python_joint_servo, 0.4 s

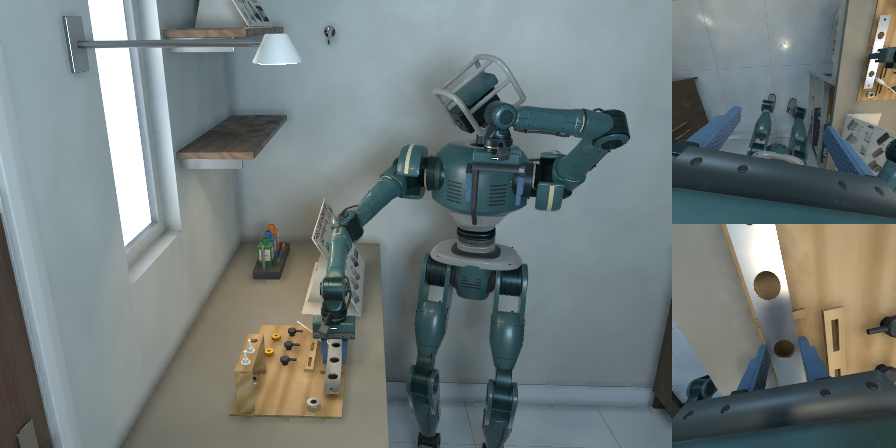R joints 64 28 -68 45 -113 80 -1, 595 -299 830, 0 0 -100, 28 -96 0, 39. L joints 134 22 -103 88 -50 97 -116, 411 68 1261, 0 0 -100, 0 -100 0, 110. Torso joints 444. Base. Camera 1829 144 1683, -89 -31 -34, -33 94 -1
right.servo_j([1.109, 0.482, -1.195, 0.787, -1.968, 1.388, -0.016])
right.gripper.move(0.039)
left.servo_j([2.333, 0.383, -1.789, 1.532, -0.876, 1.690, -2.028])
left.gripper.move(0.110)
torso.move(0.444)
base.move(0.000, 0.000, 0.000)

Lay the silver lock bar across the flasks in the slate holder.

right.servo_j([1.132, 0.526, -1.187, 0.843, -1.956, 1.432, -0.009])
right.gripper.move(0.030)
left.servo_j([2.334, 0.383, -1.789, 1.533, -0.875, 1.690, -2.027])
